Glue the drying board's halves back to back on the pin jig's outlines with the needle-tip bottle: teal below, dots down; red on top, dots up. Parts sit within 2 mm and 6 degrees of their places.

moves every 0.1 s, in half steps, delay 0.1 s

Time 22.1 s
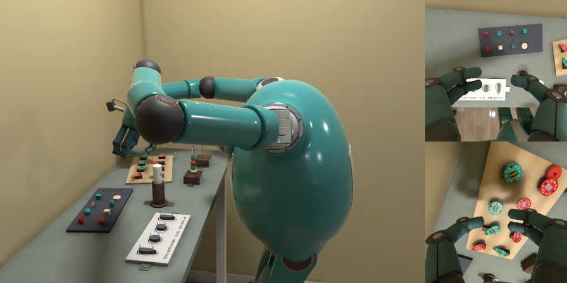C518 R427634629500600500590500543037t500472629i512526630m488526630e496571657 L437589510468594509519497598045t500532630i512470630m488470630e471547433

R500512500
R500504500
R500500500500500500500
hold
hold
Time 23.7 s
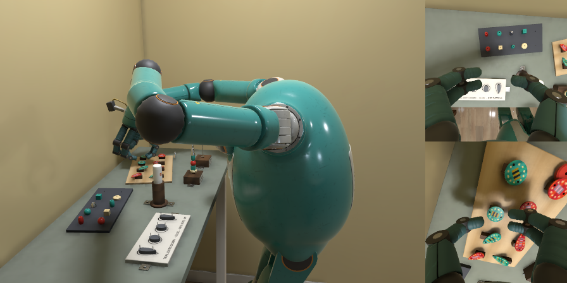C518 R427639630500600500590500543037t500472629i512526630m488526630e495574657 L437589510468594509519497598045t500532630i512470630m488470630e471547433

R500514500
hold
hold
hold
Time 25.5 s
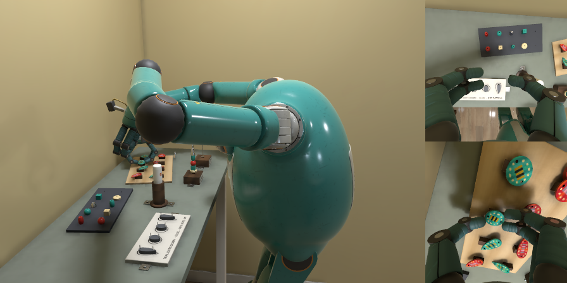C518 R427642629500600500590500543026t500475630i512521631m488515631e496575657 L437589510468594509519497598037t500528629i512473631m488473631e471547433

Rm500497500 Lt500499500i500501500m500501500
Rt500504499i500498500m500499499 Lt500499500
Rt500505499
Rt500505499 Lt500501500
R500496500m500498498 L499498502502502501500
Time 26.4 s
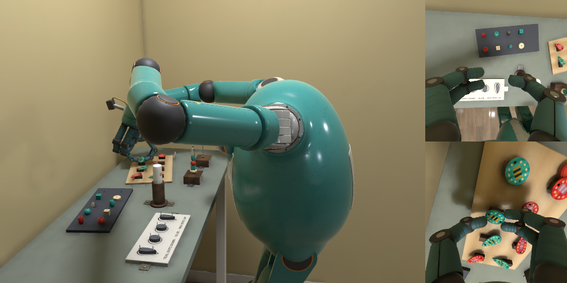C518 R427637629500600499591501542022t500478630i512520630m488514630e496572658 L437587512470594516524491597037t500528630i512474631m488474631e473548432

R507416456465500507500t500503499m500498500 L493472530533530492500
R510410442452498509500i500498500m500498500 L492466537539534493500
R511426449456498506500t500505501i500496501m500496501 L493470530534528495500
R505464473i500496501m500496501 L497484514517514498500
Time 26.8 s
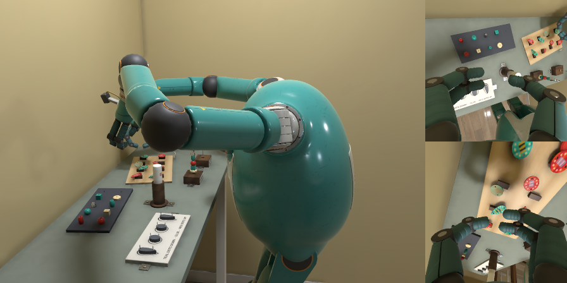C518 R429619618494596472590517541016t500481629i512517630m488511630e501569662 L436581520481588544543467584037t500528630i512474631m488474631e475551428

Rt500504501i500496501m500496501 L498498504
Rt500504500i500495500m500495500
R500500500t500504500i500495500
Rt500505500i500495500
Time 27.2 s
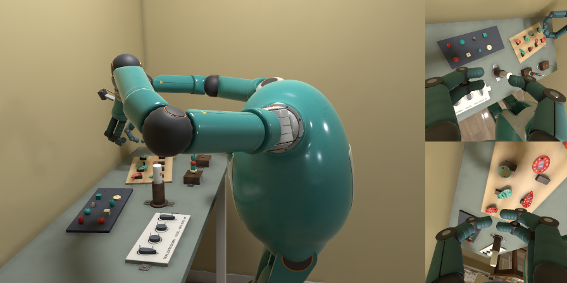C518 R429616616494594467590520540005t500487630i512512631m488506631e501569662 L436580521483586549546463581037t500528630i512474631m488474631e475552428

Rt500498500i500502500m500509500
R499502502504500500500t500488500i500512500m500518500 L500500500
R499502502509500500500t500484500i500517500m500520500
R497508501518502500500m500514500
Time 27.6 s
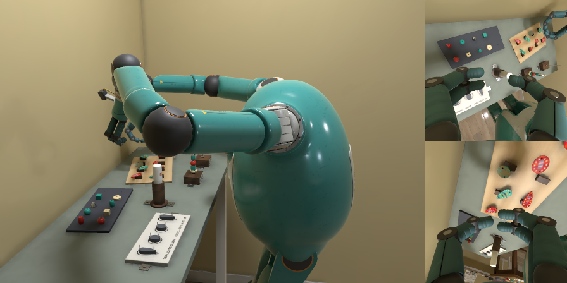C518 R429616616494595469590519540017t500482630i512516631m488516631e501568662 L436580521483586549546463581037t500528630i512474631m488474631e475552428

R496514500530502500500
R493522501539502498500
R492528503548504498500t500499500
R492530503553506498500
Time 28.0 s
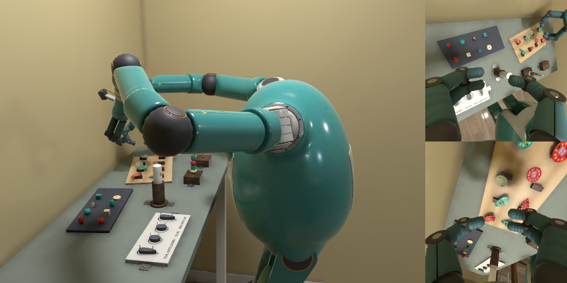C518 R428620617495600493590508542036t500473630i512527631m488526631e495565656 L436580521483586548546463581037t500528630i512474631m488474631e475552428

R491530504556504497500
R491534504556504497500
R493538505552504500500
R493544514540502501500
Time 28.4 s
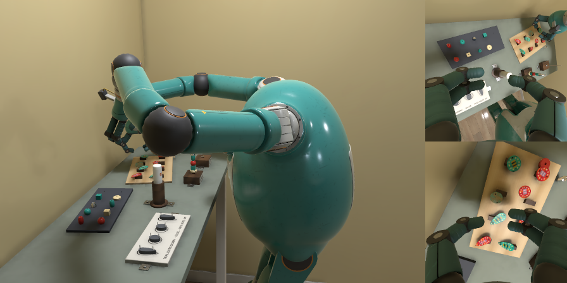C518 R426627619497594533592489539037t500473630i512527631m488526631e485565644 L436580521483586548546463581037t500528630i512474631m488474631e475552428

R495550522525502499500
R498542521512502499500
R500528513
R499512506
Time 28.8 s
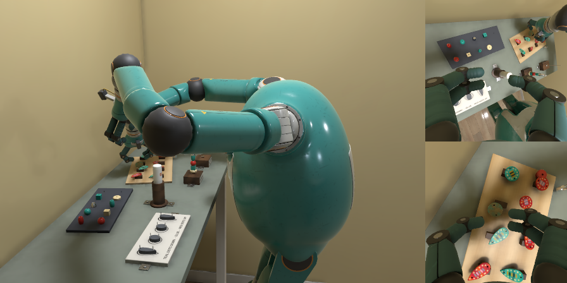C518 R425636624498588548592483535037t500473630i512527631m488526631e483569641 L436580521483586548546463581037t500528630i512474631m488474631e475552428

hold
R500500500
hold
hold
R501506503
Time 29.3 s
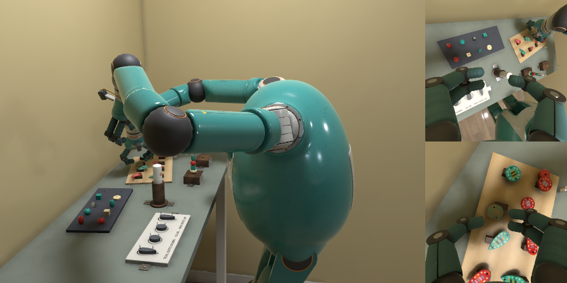C518 R425637624498588548592483535037t500473630i512527631m488526631e483570641 L436580521483586549546463581037t500528630i512474631m488474631e475552428

R499512506502498501500
R499520511
R499522511
R500520509
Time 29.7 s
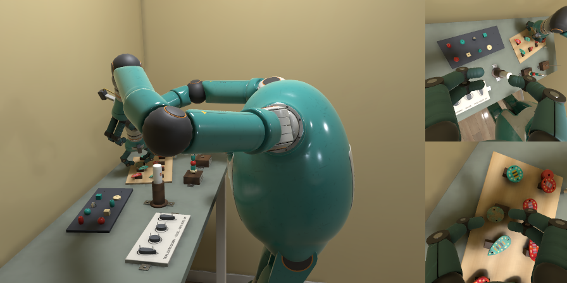C518 R425641626497587549592483536037t500473630i512527631m488526631e484572642 L436580521483586549546463581037t500528630i512474631m488474631e475552428

R499514506
hold
R499502502
hold
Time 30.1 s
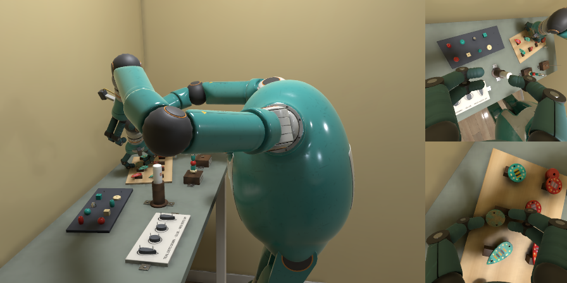C518 R425643627497587549592483536037t500473630i512527631m488526631e484572642 L436580521483586549546463581037t500528630i512474631m488474631e475552428

hold
hold
R500502500
hold
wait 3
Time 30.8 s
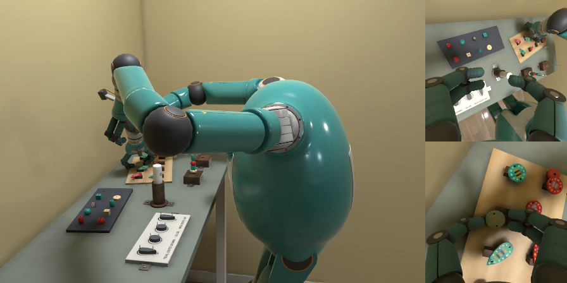C518 R425643627497587549592483536037t500473630i512527631m488526631e484573642 L436580521483586549546463581037t500528630i512474631m488474631e475552428

hold
hold
hold
Rt500499500
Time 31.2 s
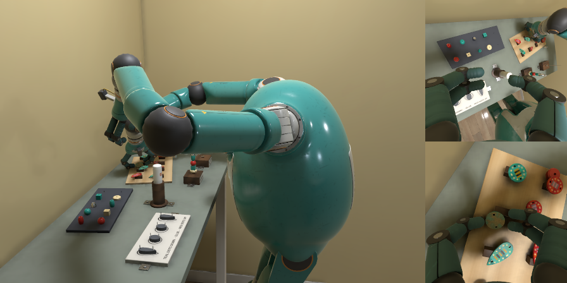C518 R425643627497587549592483536037t500473630i512527631m488526631e484573642 L436580521483586549546463581037t500528630i512474631m488474631e475552428

hold
Rt500503500i500497500m500497500 Lt500501500i500498500m500498500
Rt500505500i500495500m500495500
Ri500495500m500495500
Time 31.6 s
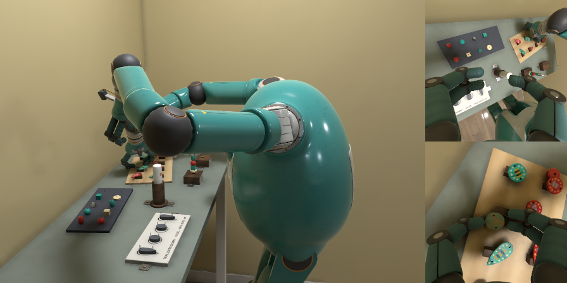C518 R425643627497587549592483536032t500475629i512524631m488524631e484573642 L436580521483586549546463581039t500529630i512473631m488473631e475552428

Rt500503500i500495500m500495500
Rt500502500i500495500m500495500
R500500500t500497500i500495500m500500499
Ri500495500m500501500
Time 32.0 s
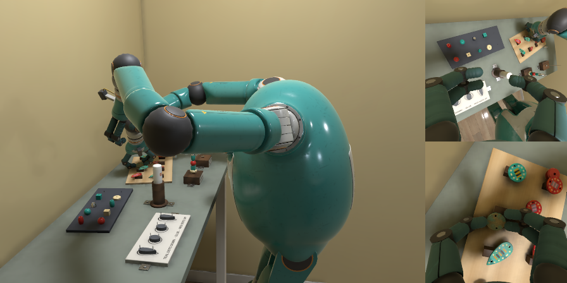C518 R425643627497587549592483536026t500477630i512519631m488520631e484573642 L436580521483586549546463581039t500529630i512472631m488472631e475552428

Ri500495500
Ri500495500
Ri500495500
Ri500495500
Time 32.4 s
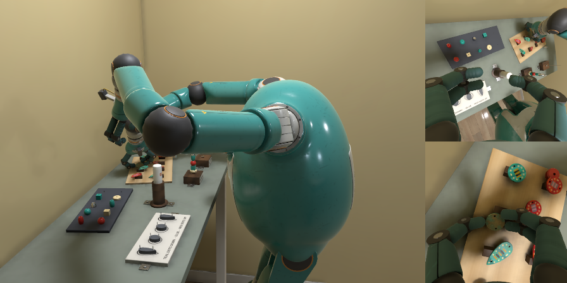C518 R425643627497587549592483536026t500474630i512513630m488521631e484573642 L436580521483586549546463581039t500529630i512472631m488472631e475552428

Ri500495500
Ri500495500
Ri500495500
Ri500495500
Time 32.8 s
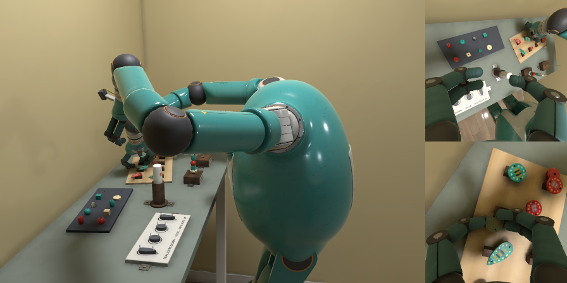C518 R425643627497587549592483536023t500474630i512507630m488521631e484573642 L436580521483586549546463581039t500529630i512472631m488472631e475552428

Rt500505499i500500499m500498499
Rt500508499i500499499m500496499
Rt500507499m500496499
Rm500497499
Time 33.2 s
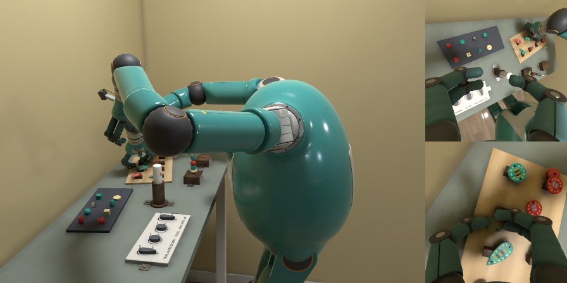C518 R425643627497587549592483536017t500479629i512506630m488520631e484573642 L436580521483586549546463581039t500529630i512472631m488472631e475552428

Rt500504499i500498500m500495499
R500500500
R500492500t500504498 L500500496497500501500
R501482498 L500498491495498502500
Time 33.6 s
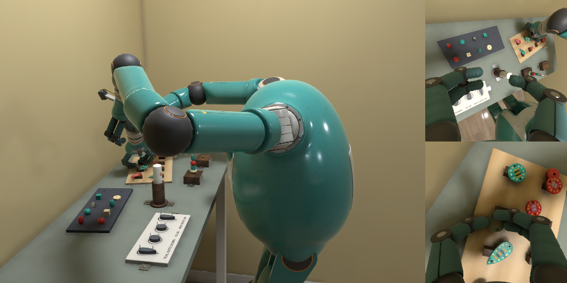C518 R425642627497587549592483536013t500481629i512504630m488518630e484572642 L436580520483586548546464581039t500529630i512472631m488472631e475552428

R501466498t500504499i500498500m500496499 L500498482489496503500
R502450496 L500502473484494505500
R501448494497500501500t500505501i500501501m500496501 L500504469481492506500
R501470494m500496501 L501502480
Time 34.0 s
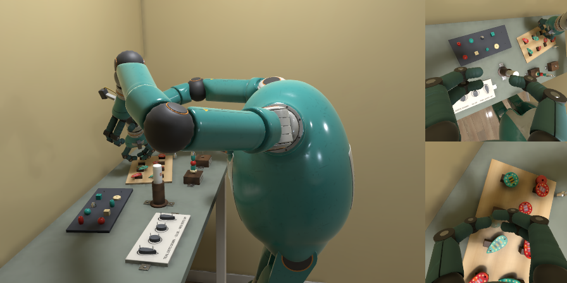C518 R425633626496588548592484536006t500485628i512503630m488514630e484567643 L436580515478590538543474586039t500529630i512472631m488472631e476549427

R501492498500500500500t500504501m500496501
Rt500505500m500495500
Rt500505500m500495500
R500498500t500496500i500509500m500503500 L500500500
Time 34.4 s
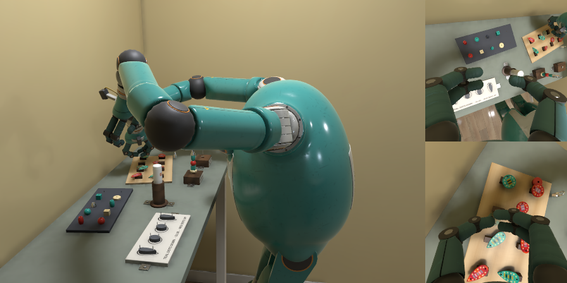C518 R425632626496588548592484536000t500491629i512504630m488508631e485567643 L436580514478590536543476587039t500529630i512472631m488472631e476549427

R500488500t500486501i500517500m500513500
R500476500500498500500t500481502i500520500m500518500
R500466500499490497500i500515500
R502462501497480492500
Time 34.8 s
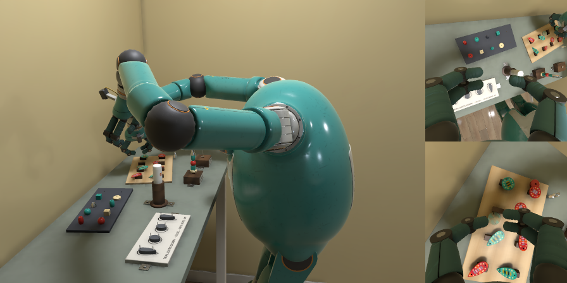C518 R425628626496588548591484537028t500476631i512521630m488521631e485565643 L436580514478590536543476587039t500529630i512472631m488472631e477549427

R502476501497468485500
R500494500495458479500t500499499
R500502500494450477500t500500499
R500502500492448476500
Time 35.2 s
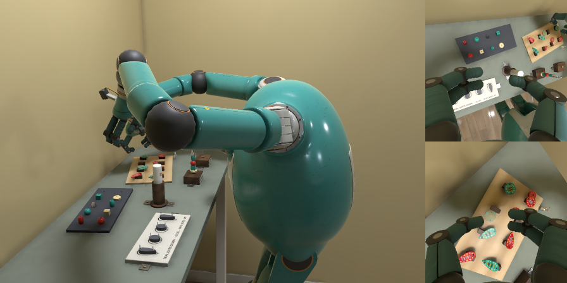C518 R425624625495590543572474564037t500472630i512526630m488526631e487562646 L436580514478590536543476587039t500529630i512472631m488472631e476549427

R500502500492448476500
R500502500493448478500
R500504500493448478500
R501504503493446478500
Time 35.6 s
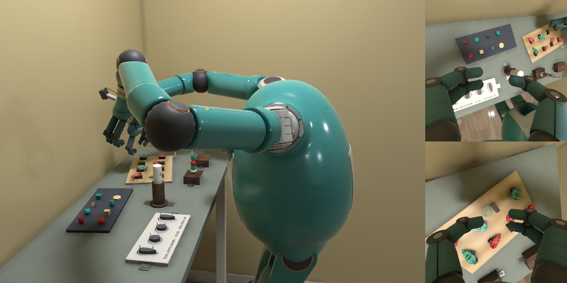C518 R426625625495593536537468588037t500472630i512526630m488526631e488561648 L436580514478590536543476587039t500529630i512472631m488472631e476549427

R499502502494446481500
R500502500494446481500
R501504498493444483500
R500504500492444485500
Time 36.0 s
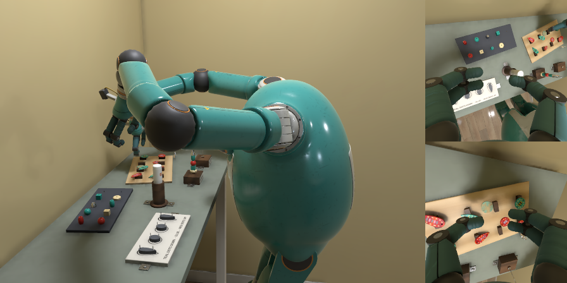C518 R425626625496596529494471596037t500472630i512526630m488526631e489561650 L436580514478590536543476587039t500529630i512472631m488472631e477549427

R502504501492444485500
R501504503494444486500
R500504500494444486500
R500504500494444486500
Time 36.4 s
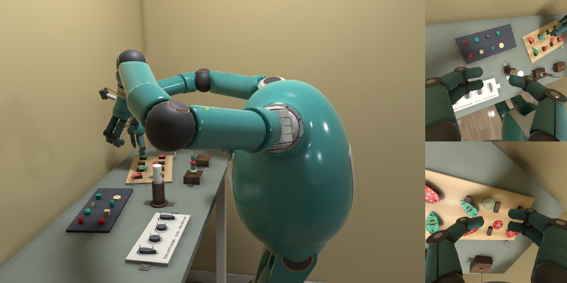C518 R426627625496598522452479585037t500472630i512526630m488526631e491561652 L436580514478590536543476587039t500529630i512472631m488472631e477549427

R500504500493444487500
R500504500492444489500
R501502503491444491500
R501504503493444492500
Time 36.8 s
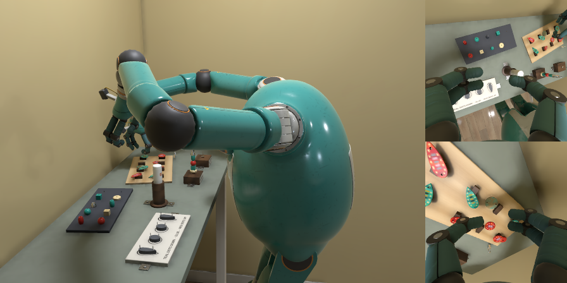C518 R426627625497599514420489559037t500472630i512526630m488526631e492562653 L436580514478590536543476587039t500529630i512472631m488472631e476549427

R500506500493444492500
R500506500492442494500
R500504500491442495500
R500504500493444496500
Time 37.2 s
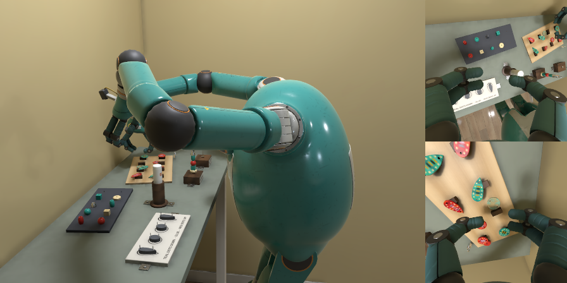C518 R426629625497600507402496521037t500472630i512526630m488526631e493563655 L436580514478590536543476587039t500529630i512472631m488472631e476549427

R500504500494444495500
R500510500494448495500
R500528500493460496500
R500544500495474497500
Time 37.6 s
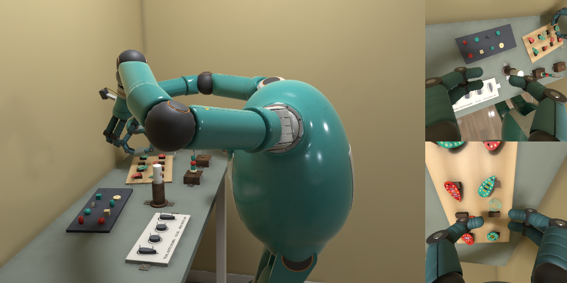C518 R426630625499600502401499487037t500472630i512526630m488526631e494565655 L436580514478590536543476587039t500529630i512472631m488472631e477549427

R500542500498488499500
R500528500
R500514500
hold
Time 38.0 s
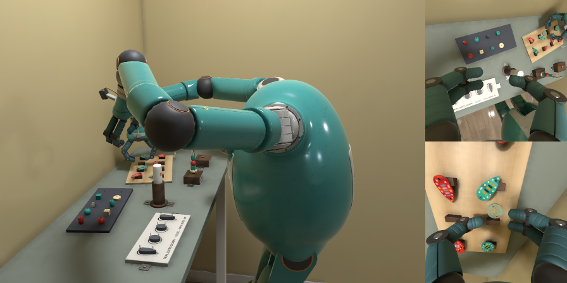C518 R426638625500600500402500479037t500472630i512526630m488526631e493569655 L436580514478590536543476587039t500529630i512472631m488472631e476549427

hold
hold
R500508500
R500516500
R500524500501498498500
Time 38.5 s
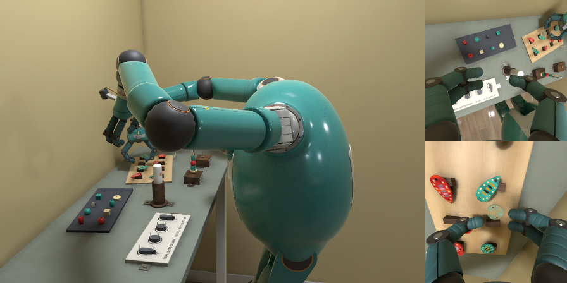C518 R426640625500600500402500479037t500472630i512526630m488526631e493570655 L436580514478590536543476587039t500529630i512472631m488472631e477549427

R500526500
R502524501500500500500
R502516501
R500508500
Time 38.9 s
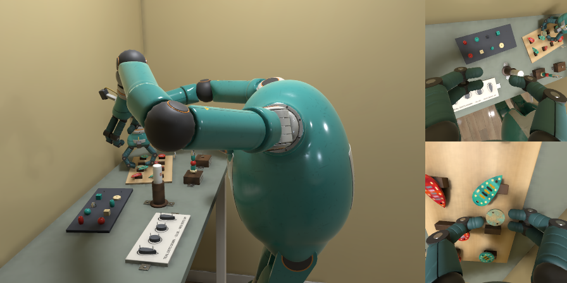C518 R426645625500600500402500478037t500472630i512526630m488526631e493572654 L436580514478590536543476587039t500529630i512472631m488472631e476549427

hold
hold
Rt500505500i500496500m500496500
Ri500495500m500495500
Rt500505500
